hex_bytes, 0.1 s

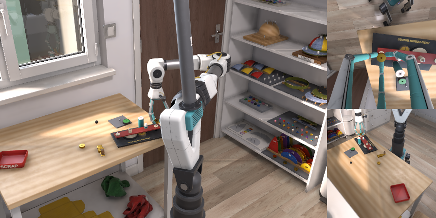R -31 1001 1671, 0 100 0, -100 0 0, 23, tips 0 -19 199, 16 9 199, -15 9 199. Base. Camera 1854, 0 49 87, 100 -1 0

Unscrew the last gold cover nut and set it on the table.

7EF8F4775800800800F42800800800800800800800800800800800800
